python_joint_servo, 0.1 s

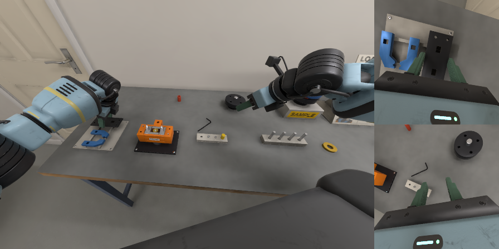R joints 124 77 -87 129 -105 68 41, 494 -311 160, 57 16 -81, 26 -96 -1, 44. L joints 108 18 -81 56 -126 98 107, 679 248 38, 14 42 -90, 95 -32 0, 55. Torso joints 402. Base. Head -14 47. Camera 193 -19 446, 66 -16 -73, -24 -97 0
right.servo_j([2.163, 1.342, -1.512, 2.256, -1.830, 1.191, 0.712])
right.gripper.move(0.044)
left.servo_j([1.890, 0.308, -1.415, 0.974, -2.191, 1.718, 1.863])
left.gripper.move(0.055)
torso.move(0.402)
base.move(0.000, 0.000, 0.000)
head.move(-0.240, 0.820)

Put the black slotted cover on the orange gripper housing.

right.servo_j([2.163, 1.343, -1.512, 2.256, -1.830, 1.191, 0.712])
left.servo_j([1.919, 0.311, -1.399, 1.064, -2.169, 1.801, 1.919])
left.gripper.move(0.045)
head.move(-0.239, 0.819)
